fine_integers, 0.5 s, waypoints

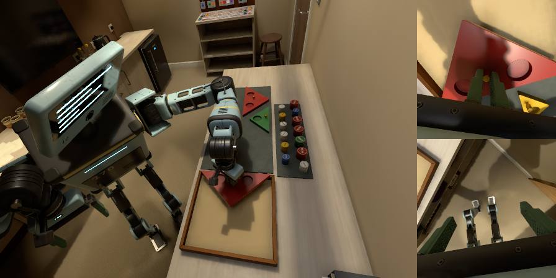R 413 -129 274, 0 0 -100, 0 -100 0, 110. L 497 322 89, 0 8 -100, -100 -9 0, 13. Base. Camera 850 71 767, -62 35 -70, 62 76 -17
41292,-12850,27366,-31413,30,9,11000,49723,32171,8875,-22753,20878,835,1285,0,0,0

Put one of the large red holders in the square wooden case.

41285,-12843,27371,-31413,29,6,11000,49744,32176,8194,-22767,20884,830,0,-12,15,0
